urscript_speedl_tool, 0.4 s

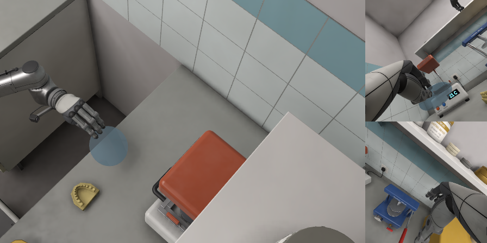R -332 807 -62, 0 100 0, 76 0 -65, 104, tips 9 -10 133, 25 112 135, 7 113 135, -11 113 131. L -150 1280 517, 76 35 -55, -27 94 23, 0, tips 17 -42 134, 25 -57 136, 6 -55 135, -12 -53 131. Camera 1389, 8 91 40, 100 -8 0

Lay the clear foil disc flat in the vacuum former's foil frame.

speedl(in_tool([0.000, 0.000, 0.000, 0.00, 0.00, 0.00]), a=5) # right
rq_move(0) # right
set_thumb([0.000, 0.000, 0.000]) # right
set_index([0.000, 0.000, 0.000]) # right
set_middle([0.000, 0.000, 0.000]) # right
set_ring([0.000, 0.000, 0.000]) # right
speedl(in_tool([-0.013, -0.206, 0.096, 0.00, -0.01, 0.04]), a=5) # left
rq_move(255) # left
set_thumb([0.000, 0.000, 0.000]) # left
set_index([-0.002, 0.003, -0.002]) # left
set_middle([0.000, 0.000, 0.000]) # left
set_ring([0.000, 0.000, 0.000]) # left
